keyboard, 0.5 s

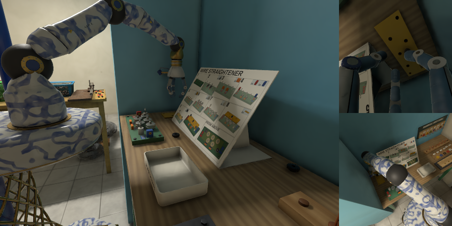R 33 159 867, -2 100 0, 69 1 72, 36, tips 0 -26 147, 23 13 147, -22 13 147. Base. Camera 280, 0 29 96, 100 -1 0

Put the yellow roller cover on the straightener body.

> d28 f40 w28 e6 l1
